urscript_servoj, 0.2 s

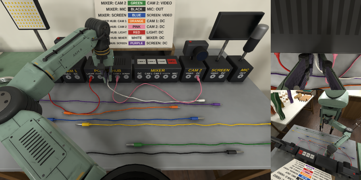R joints -62 96 79 93 -96 -99 -33, 751 139 880, 4 0 -100, 2 -100 0, 10. Torso joints 591. Base. Head 0 46. Camera 236 0 1322, 70 0 -72, 0 -100 0
servoj([-1.0790, 1.6799, 1.3788, 1.6233, -1.6677, -1.7249, -0.5826])
rq_move(233)
set_torso([0.591])
set_base([0.000, 0.000, 0.0000])
set_head([-0.0012, 0.8010])

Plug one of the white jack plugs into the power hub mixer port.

servoj([-1.0889, 1.6771, 1.3742, 1.6389, -1.6637, -1.7186, -0.5867])
rq_move(255)
set_base([0.000, 0.000, -0.0001])
set_head([-0.0023, 0.7993])
